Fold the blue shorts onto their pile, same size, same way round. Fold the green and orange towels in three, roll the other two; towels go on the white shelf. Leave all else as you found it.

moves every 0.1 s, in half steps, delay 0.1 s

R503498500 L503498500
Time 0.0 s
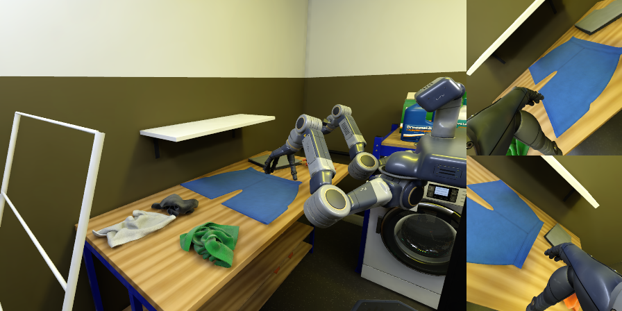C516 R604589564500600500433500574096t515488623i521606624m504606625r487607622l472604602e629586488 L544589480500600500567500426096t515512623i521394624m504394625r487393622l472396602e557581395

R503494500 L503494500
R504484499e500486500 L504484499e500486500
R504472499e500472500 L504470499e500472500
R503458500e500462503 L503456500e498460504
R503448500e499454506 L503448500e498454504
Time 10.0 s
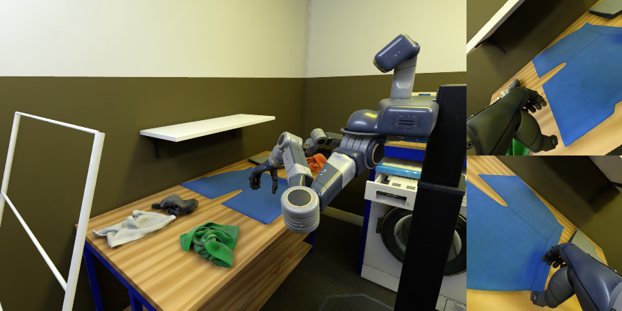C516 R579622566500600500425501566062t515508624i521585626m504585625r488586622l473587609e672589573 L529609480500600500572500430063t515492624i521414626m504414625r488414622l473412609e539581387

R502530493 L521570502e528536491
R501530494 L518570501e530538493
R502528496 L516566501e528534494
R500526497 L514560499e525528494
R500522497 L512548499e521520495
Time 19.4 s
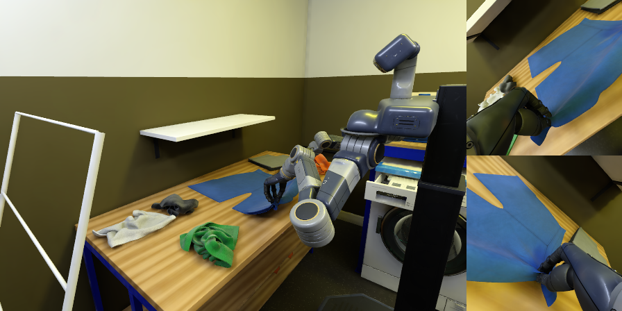C516 R583621560501600499425501566000t516539625i521553627m506554626r487547622l472549610e673591572 L539614478501600500572499430000t514459625i522446627m503447625r487453621l472451609e544586385

R512472489 L512454493496500498500
R512472489498500497500 L512456493
R512472489e493482510 L511456492499500498500
R513474488499500498500 L513454490498500497500
R515474486499500498500 L513454490
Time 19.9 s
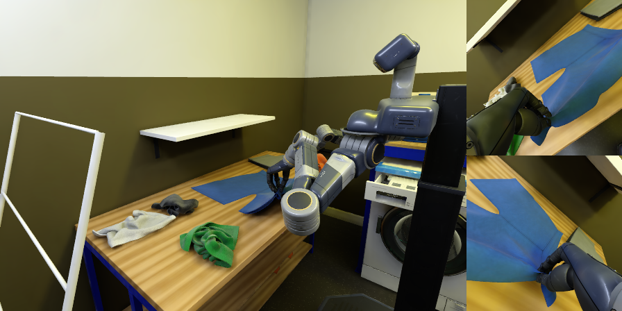C516 R586614557503600497425504566000t516539625i521553627m506554626r487547622l472549610e671587574 L542601476503600497572496431000t514459625i522446627m503447625r487453621l472451609e537579389

R515474486498500497500 L513456490498502497500e478464514
R515474486498500497500 L513456490e480460510
R515476486 L513456490499500498500e482448506
R516476485499500498500 L513456490496500498500e482434499
R516476485498500497500 L514456489e488428494
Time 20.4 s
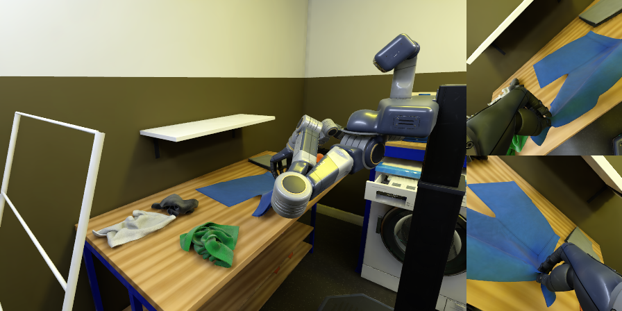C516 R590607553505600496425507566000t516539625i521553627m506554626r487547622l472549610e669584576 L545589473504600495571493430000t514459625i522446627m503447625r487453621l472451609e532566391

R516478485e494482509 L514458492499500498500e496430488
R516482488499500498500e500474510 L512462493499500498500e502436486
R513486490499500498500e503474510 L510468493499500498500e504450489
R510488493e502478509 L508478494499500498500e506466491
R506492495499500498500e499488506 L505488496e504482495
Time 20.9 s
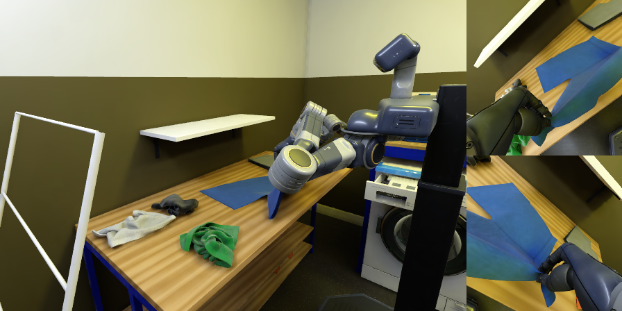C516 R593602550507600495425509566000t516539625i521553627m507554626r487547622l472549610e669578578 L548580471506600494571492430000t514459625i522446627m503447625r487453621l472451609e532551388

R503498498e500496503
hold
hold
hold
hold
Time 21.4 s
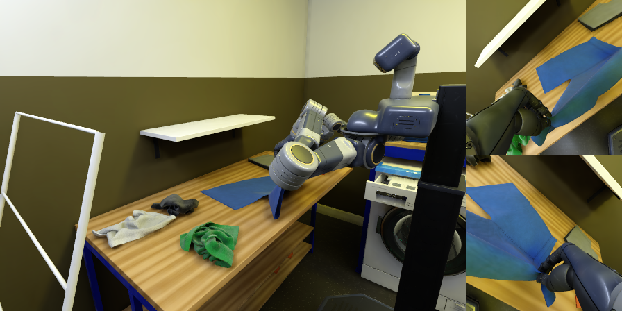C516 R594602550507600494425510566000t516539625i521553627m507554626r487547622l472549610e669578579 L548580471506600494571492430000t514459625i522446627m503447625r487453621l472451609e532550388

hold
hold
hold
hold
hold
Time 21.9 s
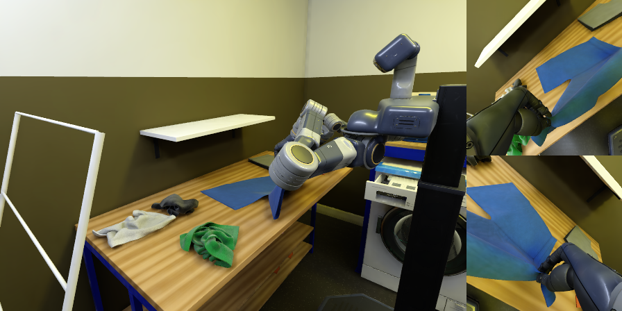C516 R594602550507600494425510566000t516539625i521553627m507554626r487547622l472549610e669578579 L548580471506600494571492430000t514459625i522446627m503447625r487453621l472451609e532550388

B506500500
B517500501
B530500501
B538500501
L495502506499500498500 B537501501
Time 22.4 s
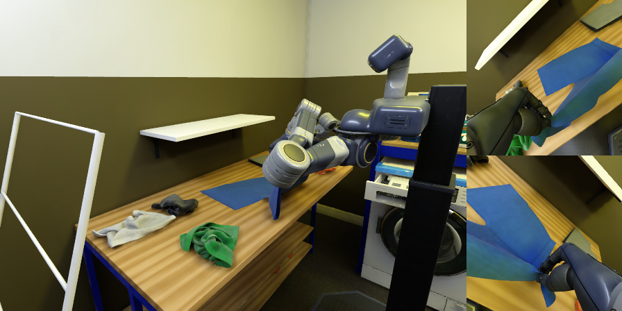C516 R585602557507600494425509566000t516539625i521553627m506554626r487547622l472549610e660578586 L540580478506600494572492431000t514459625i522446627m503447625r487453621l472451609e524550395

B528501501
B513500500
hold
hold
L505496496
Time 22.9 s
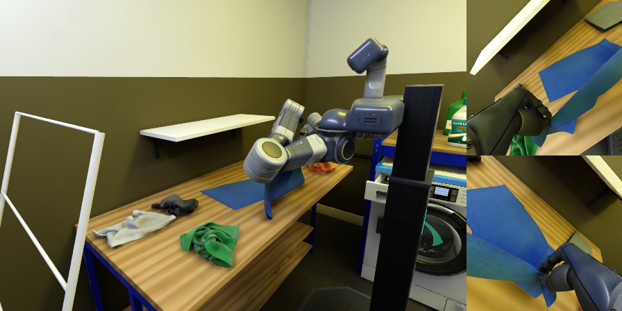C516 R580602562507600494425509566000t516539625i521553627m507554626r487547622l472549610e654578591 L535579483506600494572492431000t514459625i522446627m503447625r487453621l472451609e518550399

R494502505500500500500
R494504505
hold
hold
hold
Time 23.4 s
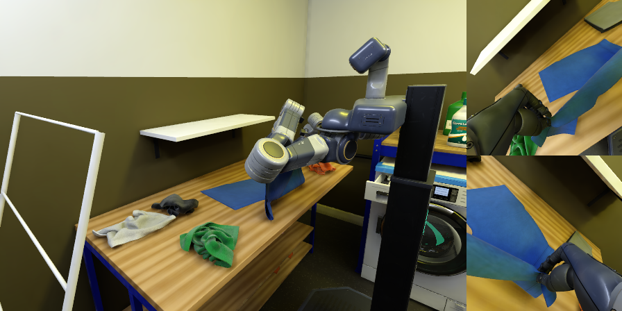C516 R579602562507600494425509566000t516539625i521553627m507554626r487547622l472549610e654578591 L534580483506600494572491431000t514459625i522446627m503447625r487453621l472451609e518550400

hold
hold
hold
hold
hold
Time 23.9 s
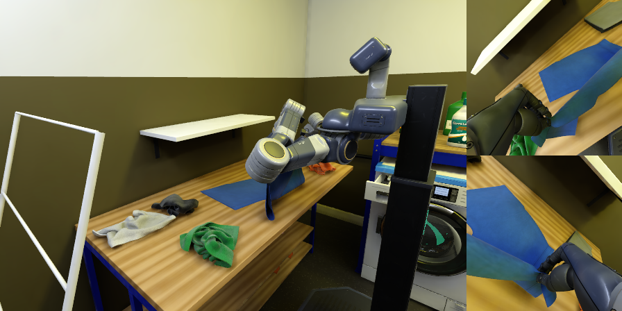C516 R579602562507600494425509566000t516539625i521553627m507554626r487547622l472549610e654578591 L534580483506600494572491431000t514459625i522446627m503447625r487453621l472451609e518550399

hold
hold
hold
hold
hold
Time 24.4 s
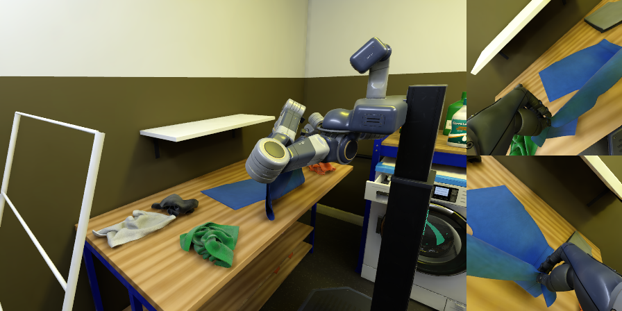C516 R579602562507600494425509566000t516539625i521553627m507554626r487547622l472549610e654578591 L534580483506600494572491431000t514459625i522446627m503447625r487453621l472451609e518550399

hold
hold
hold
hold
hold
hold
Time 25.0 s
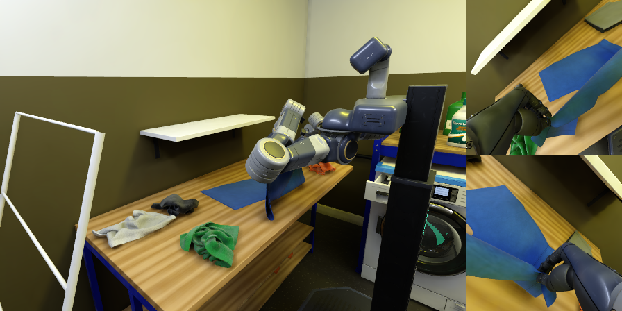C516 R579602562507600494425509566000t516539625i521553627m506554626r487547622l472549610e654578591 L534580483506600494572491431000t514459625i522446627m503447625r487453621l472451609e518550399

hold
hold
L493496508
R501498502 L483492517
R498500504 L473490525
R495500506 L467490532500502500500
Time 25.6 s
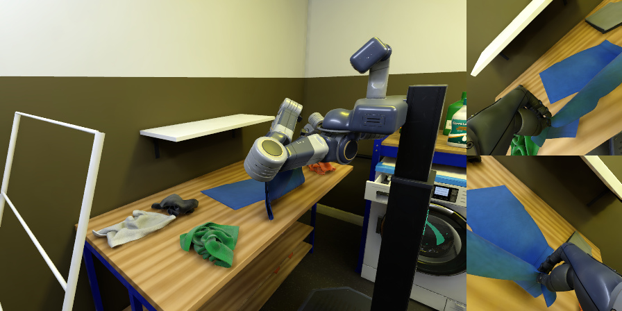C516 R579602563507600494425509566000t516539625i521553627m506554626r487547622l472549610e654578591 L530578487506600494572491431000t514459625i522446627m503447625r487453621l472451609e516549402

R495500506500502500500 L463490537
R494500509 L460490540
R494500509 L458494541e485492526
R493502510 L458496541501502502500e487490527
R491502512501500502500 L460496540
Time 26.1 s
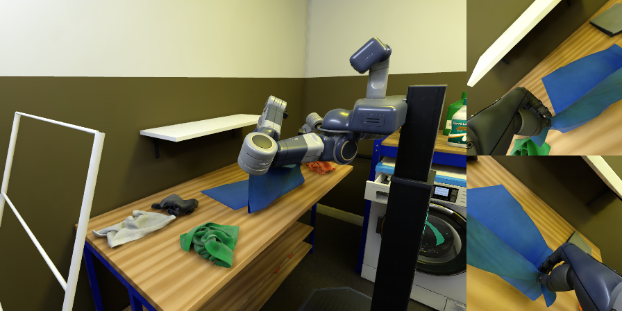C516 R576603565507600494426509566000t516539625i521553627m507554626r487547622l472549610e654578591 L518577498506600493571491430000t514459625i522446627m503447625r487453621l472451609e512547410

R491502512501502502500 L460498540
R491502512500502500500 L460500540500500500500
R488504514497502500500 L460502540499502498500
R485506516496502498500 L461508541
R483510517498502497500 L461512541e489502533
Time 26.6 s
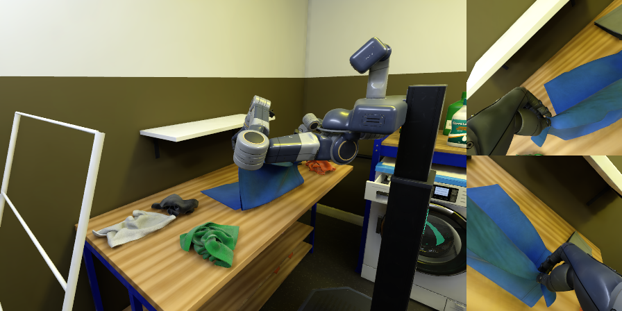C516 R573604569508599492427511567000t516539625i521553627m507554626r487547622l472549610e653578591 L507578510507599492570490429000t514459625i522446627m503447625r487453621l472451609e508548420

R481512519498502497500 L458516541499500498500e490502537
R481512519 L460520540e490508537
R483514520498500497500 L461524541e492510536
R481516521498502497500 L463526540500502500500
R480516520498502497500 L463528537499502498500
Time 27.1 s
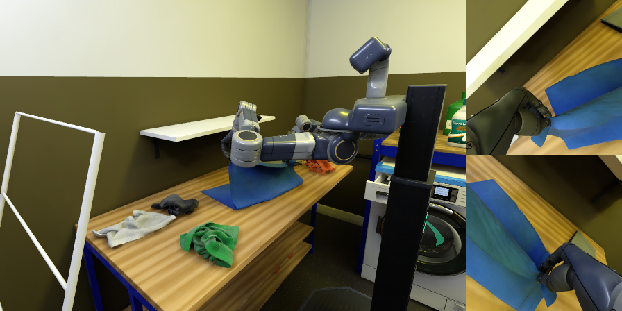C516 R567608575511599490428515568000t516539625i521553627m507554626r487547622l472549610e650579591 L495584522509599491569488429000t514459625i522446627m503447625r487453621l472451609e506550430

R481516519498502497500 L465528536499500498500
R483518517e490498500 L468528534499500498500
R485516516497502500500 L469528533
R486516515496502498500 L470532530498502501500
R487518512 L471536529
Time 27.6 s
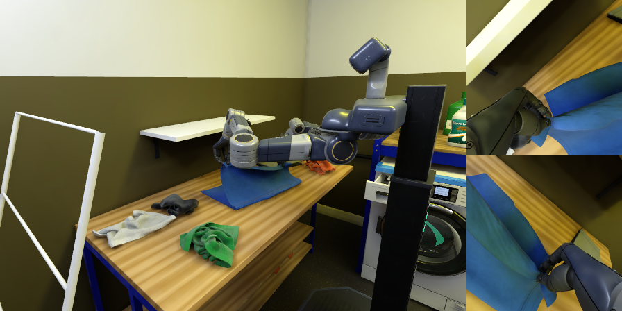C516 R562613580513598487430519569000t516539625i521553627m507554626r487547622l472549610e647579591 L485593531510599489568485428000t514459625i522446627m503447625r487453621l472451609e505554440

R487520512499502498500 L471542529500500500500e501516534
R487520512499502498500 L473544527500500500500e501512532
R488522514499502498500 L475546526499500498500
R490522513498502497500 L475548526
R490520513 L476550525500502500500
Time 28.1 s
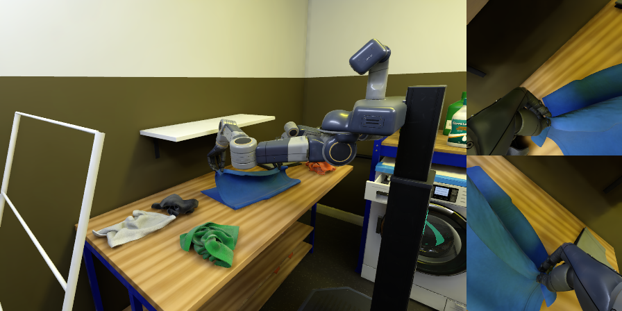C516 R558620584515598484432522570000t516539625i521553627m507554626r487547622l472549610e644581590 L477606539512599488568483428000t514459625i522446627m503447625r487453621l472451609e506559449

R488522511499502498500e489500496 L478552524500502500500
R488524511499502498500e489500496 L479550523
R488524511499502498500e489504496 L478550521500500500500
R491526512499502498500e488506497 L480552520
R491524512497502500500 L481550519
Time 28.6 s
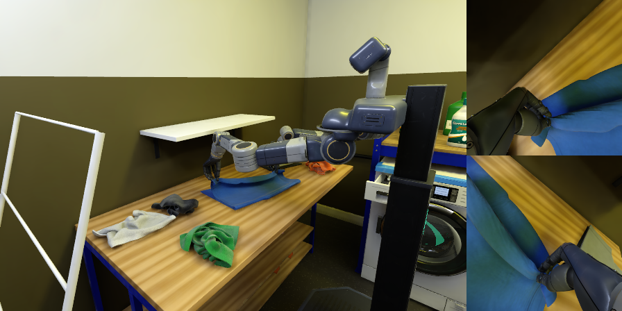C516 R555627588517597483433524570000t516539625i521553627m507554626r487547622l472549610e642582589 L471621546512598487567482428000t514459625i522446627m503447625r487453621l472451609e508565459

R493524510 L484548515
R492520509 L485544514
R495518506499502498500 L490536510
R496512505 L493524508
R498504501 L497512502
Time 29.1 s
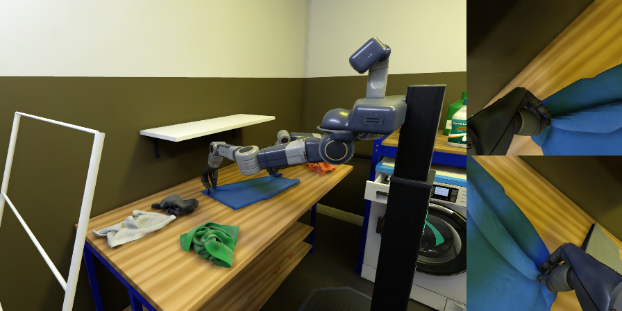C516 R553632590517597481434526571000t516539625i521553627m507554626r487547622l472549610e640584588 L467632550512598487567482428000t514459625i522446627m503447625r487453621l472451609e511570466

hold
L500498497
hold
hold
hold
hold
hold
hold
hold
hold
hold
R502500499
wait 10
Rt505544474i497475487m498488493r500502500l500501500 Lt507458475i496526487m502510495r500498501l500499501
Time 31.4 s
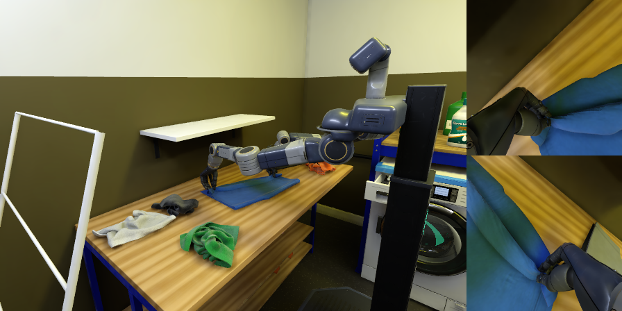C516 R552633590517597481434526571000t516539625i521553627m507554626r487547622l472549610e640584588 L467633550512598487567483428000t514459625i522446627m503447625r487453621l472451609e512570466

Rt502523489i499491495m498499497r499509501l499507501 Lt504479489i498509495m501498498r499490501l498491502
Rt500493498i499512499m499513499r499519501l498520501 Lt501509499i499489499m501486500r499480501l499481501
Rt499479500i499519499m500516500r500520500l501525499 Lt500522500i499481499m500481500r500480500l501476500
Rt499474501i499520499m500519501r501513499 Lt501526501i499479499m500482501r501488499l502483499
Rt499484501i500512500m500510501r501510499l502508499 Lt500516500i500488499m500491500r501490499
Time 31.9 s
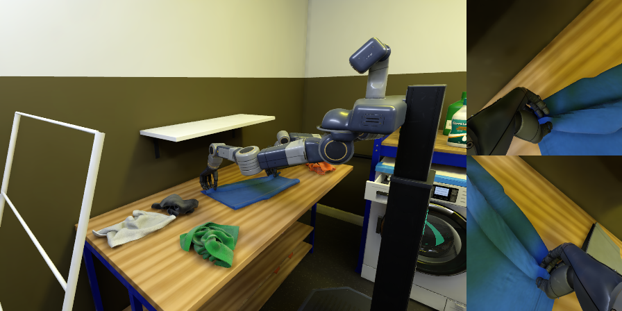C516 R552633590517597481434526571033t515523625i521572626m504570625r487569622l472574609e640584588 L467633550512598487567483428034t515476624i521429625m504428625r487431622l472426610e512570466

Rt500495500i500503500l500503500 Lt500505500i500497500m500498500l501497499
Rr500504500l500501500 Lr500496500
Rt500501500 Lt500499500
Ri500499500 Lt500499500
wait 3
R497498502504500502500 L497498502502500503500
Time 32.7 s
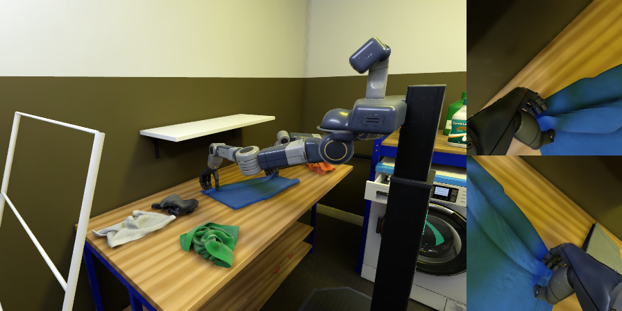C516 R552633590517597481434526571041t515519625i521574625m504575625r487575622l472577609e640584588 L467633550512598487567483428041t515481624i521425625m504426625r488425622l473423609e512570466

R493498508506500505500 L493498508506500505500
R488498511508500507500 L491498512509500508500
R486496515510500510500 L487498512511500512500
R485496516511500512500 L484498515514500512500
R483496517514500512500 L485498516514500512500
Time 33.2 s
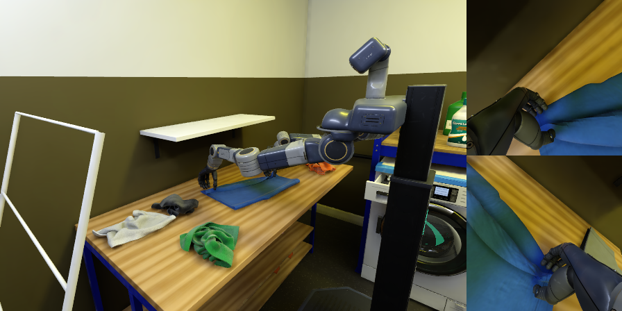C516 R549632594510599489433515572041t515519625i521574625m504575625r487575622l472577609e640585588 L463632554504600496568495427040t515481624i521425625m504426625r488425622l473423609e512572465

R483494517514500512500 L487496517514500512500
R485492516512500513500 L486494515515500514500e499502496
R486490515514500515500 L485490514515498514500
R488486514515500514500e504498502 L488486514515500514500
R490482513514500512500 L491486512512500513500
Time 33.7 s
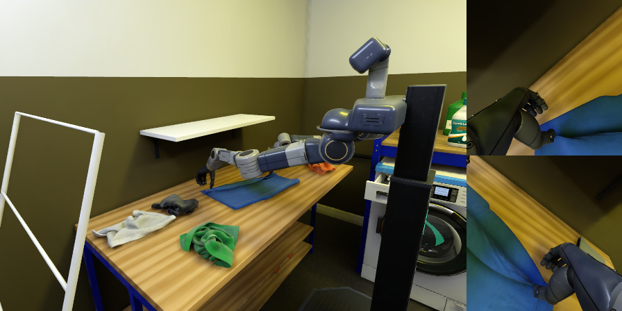C516 R544630600498600502432497573041t515519625i521574625m504575625r487575622l472577609e642586587 L458631560491599510567513427040t515481624i521425625m504426625r488425622l473423609e511573463

R490480513513500510500 L492484509511500512500
R493484508510500510500 L495486506510500510500
R495486504508500507500 L498488504508500507500
hold
R500496500501500502500
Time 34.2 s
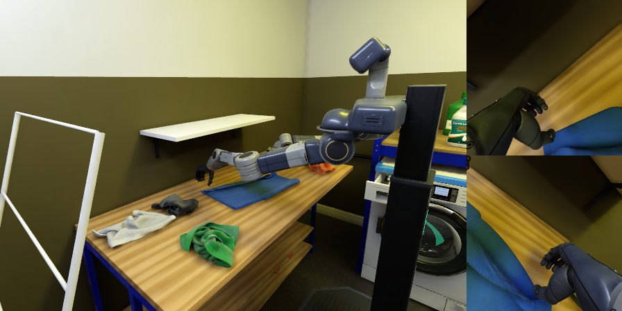C516 R541626602491599510433486573041t515519625i521574625m504575625r487575622l472577609e643586587 L456627562484597517566524428040t515481624i521425625m504426625r488425622l473423609e511574461

hold
hold
L502498499
hold
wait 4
R506486501500496500500 L515492496504500502500
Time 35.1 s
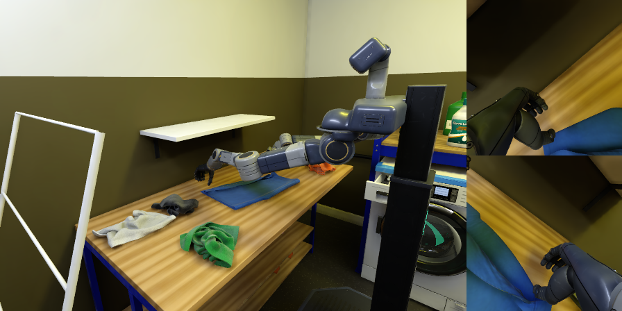C516 R541626602491599510433486573041t515519625i521574625m504575625r487575622l472577609e643586587 L456628562484597517566524428040t515481624i521425625m504426625r488425622l473423609e511574461

R512472506499492498500 L529484496505502504500
R520458507498488497500 L542478496506506505500
R526450508496486495500e524468515 L552474496508508507500
R531448512496484495500e529464516 L556478496508508507500
R537452513495482496500e534470512 L555484494508506507500
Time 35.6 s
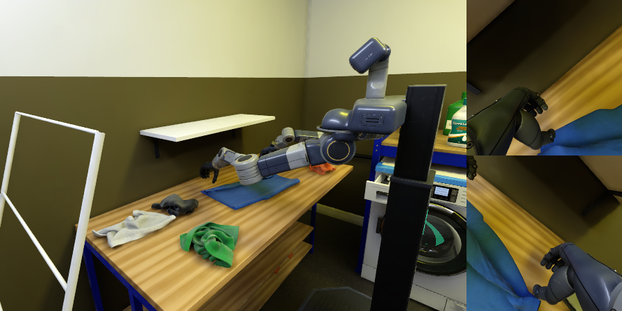C516 R546617604492599507425489566041t515519625i521574625m504575625r487575622l472577609e649579591 L466623562480595524561531427040t515481624i521425625m504426625r488425622l473423609e510576452

R543456511496482498500e539474509 L554492492506506505500
R547458510498484497500e541480505 L551496492505504504500
R553460508498484494500e541482502 L550500490504504502500
R559462506496484495500e549484499 L547500490504504502500
R562466504498486497500e549484496 L547502490502504503500
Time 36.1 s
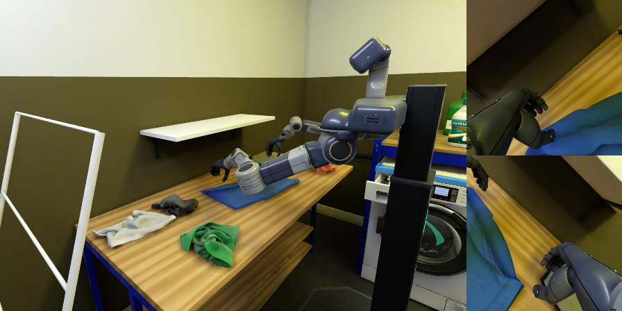C516 R559605607495600503415494553041t515519625i521574625m504575625r487575622l472577609e662574592 L480621560478593530556537426040t515481624i521425625m504426625r488425622l473423609e512583445

R565470504498486497500 L544502489502504503500
R566474506498484497500 L540502490504504502500e506514485
R566478506498484494500 L536502488504504502500
R565486507498484494500 L532502489
R563492508498484497500 L529506489503502500500
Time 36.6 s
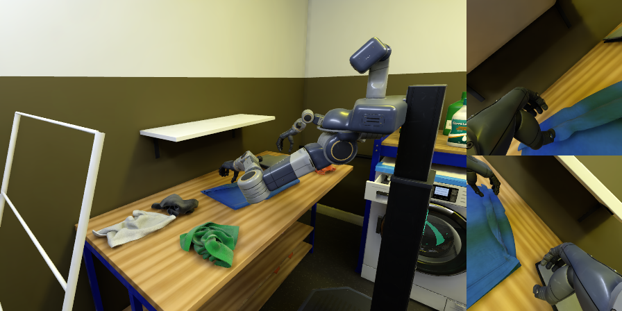C516 R577598609499600501408498540041t515519625i521574625m504575625r487575622l472577609e676572588 L491622558476591534553541426040t515481624i521425625m504426625r488425622l473423609e514588441

R564496512499484498500 L523514488501502502500
R562498514499482498500 L522524489
R561500515499482498500 L517530490
R555498514500484500500e533504481 L513534490
R546498511500488500500 L510530493
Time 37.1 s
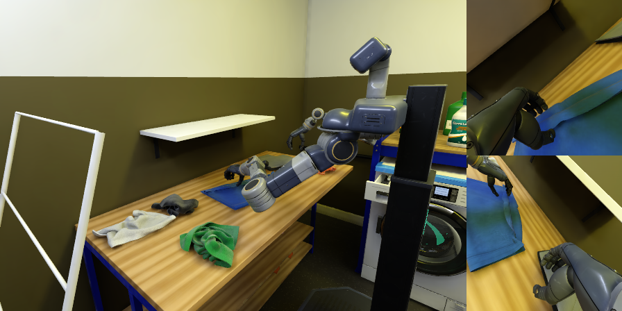C516 R594598613500600500403500525041t515519625i521574625m504575625r487575622l472577609e688575581 L497628555476591534552542425040t515481624i521425625m504426625r488425622l473423609e518595438

R533498508500492500500 L508522494
R517500503 L504512495
R504500499
hold
hold
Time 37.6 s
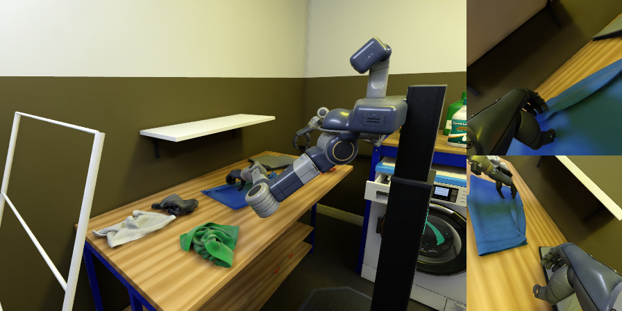C516 R600598615499600500402499520041t515519625i521574625m504575625r487575622l472577609e690576580 L498632554476591534552542425040t515481624i521425625m504426625r488425622l473423609e520597438

hold
hold
L502498499
R499498496
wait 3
L497498502
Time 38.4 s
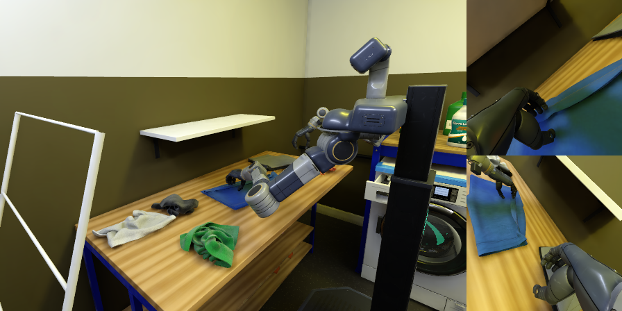C516 R600598614500600500402500520041t515519625i521574625m504575625r487575622l472577609e690576580 L498632554476591534552542425040t515481624i521425625m504426625r488425622l473423609e520597438

L492498509e494490512
L488500514e490488517
L484500519e491490522
L482498523e493490525
L482498523e495488526
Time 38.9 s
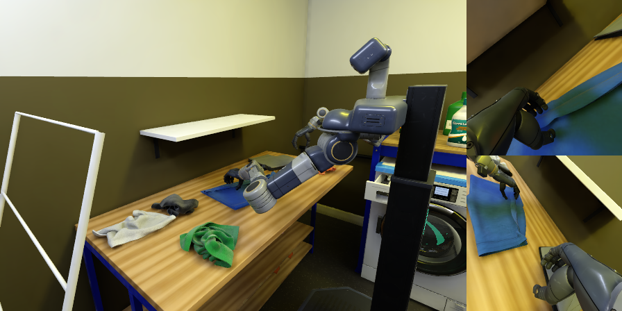C516 R600598614500600500402500520041t515519625i521574625m504575625r487575622l472577609e690576580 L494632559476591534552542425040t515481624i521425625m504426625r488425622l473423609e518594443

L482498523e495488526
L482498523e493488528
L482498523e493488528
L481498524e496488528
L481498524e497488530
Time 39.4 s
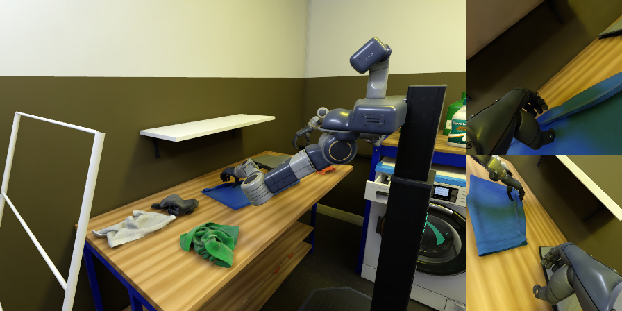C516 R600598614500600500402500520041t515519625i521574625m504575625r487575622l472577609e690576580 L489632567476591534552542425040t515481624i521425625m504426625r488425622l473423609e516591450

L482500523e497488530
L482498523e498488531
L481496524e499486533
L482498526e499484533
L482498526
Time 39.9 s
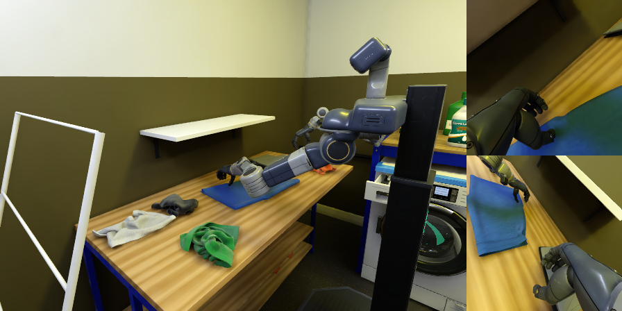C516 R600598614500600500402500520041t515519625i521574625m504575625r487575622l472577609e690576580 L484632574476591534552542425041t515481624i521425625m504426625r488425622l473423609e516587458

L482498523
L483496520
L484492519
L486488518
L486480515
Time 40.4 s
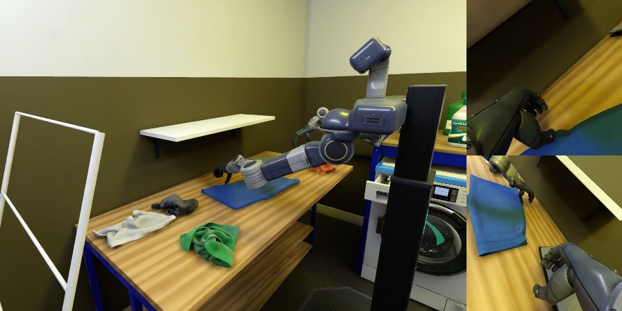C516 R600598614500600500402500520041t515519625i521574625m504575625r487575622l472577609e690576580 L479631581476591534552542425040t515481624i521425625m504426625r488425622l473423609e516583466

L490476513
L493480508
L495484504
L497490500
hold
